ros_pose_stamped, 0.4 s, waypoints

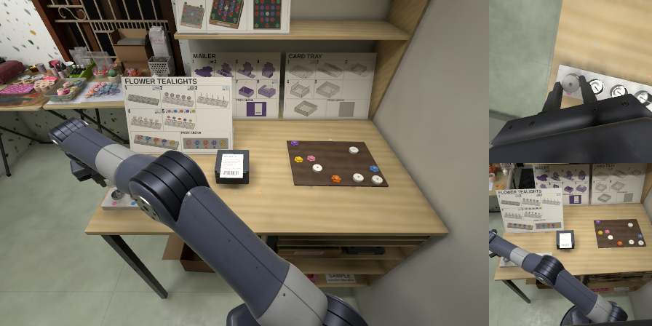R 522 522 93, 23 9 -97, 40 -92 0, 35. Base. Head -6 45. Camera 22 147 632, 70 -7 -71, -10 -99 0
pose: {position: {x: 0.5223, y: 0.5217, z: 0.0926}, orientation: {x: -0.972, y: -0.201, z: -0.121, w: 0.023}}
gripper: {position: 0.0347}
base: {forward: 0.0000, left: 0.0000, turn_left: 0.000}
head: {pan: -0.104, tilt: 0.787}

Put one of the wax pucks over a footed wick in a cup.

pose: {position: {x: 0.5137, y: 0.5207, z: 0.0785}, orientation: {x: -0.972, y: -0.201, z: -0.121, w: 0.023}}
gripper: {position: 0.0323}
base: {forward: 0.0000, left: -0.0001, turn_left: 0.000}
